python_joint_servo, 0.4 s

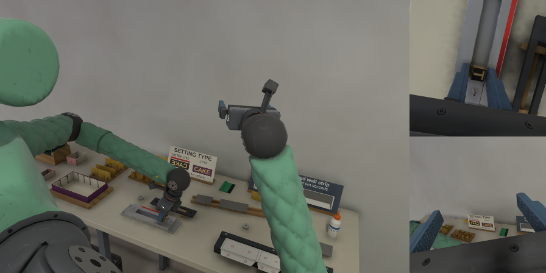R joints 45 25 -15 141 -127 72 22, 618 -66 592, 64 77 -7, 76 -64 -5, 110. L joints 66 51 -92 118 -113 99 2, 592 267 37, -13 32 -94, 92 38 0, 25. Torso joints 766. Camera 24 -533 859, 63 65 -43, 73 -68 4
right.servo_j([0.786, 0.442, -0.268, 2.459, -2.209, 1.265, 0.391])
right.gripper.move(0.110)
left.servo_j([1.154, 0.899, -1.605, 2.060, -1.972, 1.733, 0.030])
left.gripper.move(0.025)
torso.move(0.766)

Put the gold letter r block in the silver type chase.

left.servo_j([1.196, 0.947, -1.586, 2.088, -1.951, 1.737, -0.099])
left.gripper.move(0.028)
